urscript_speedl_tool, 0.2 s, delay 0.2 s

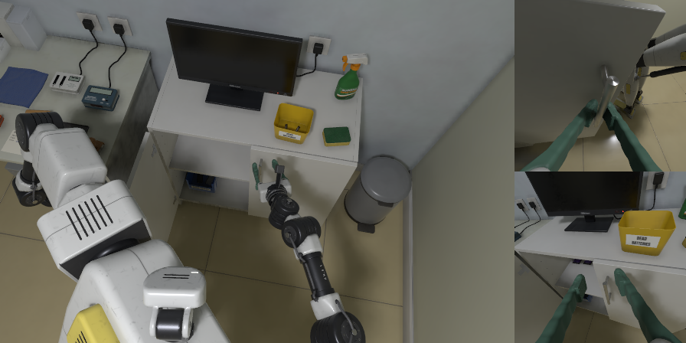R 67 1157 590, -18 49 85, 98 0 21, 52. L -474 1362 427, 71 63 -31, -40 -1 -92, 10. Camera 1577, 3 90 44, 100 -3 0

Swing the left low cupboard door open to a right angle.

speedl(in_tool([0.000, 0.000, 0.000, 0.00, 0.00, 0.00]), a=5) # right
rq_move(148) # right
speedl(in_tool([-0.001, -0.003, -0.001, -0.01, -0.02, 0.03]), a=5) # left
rq_move(164) # left
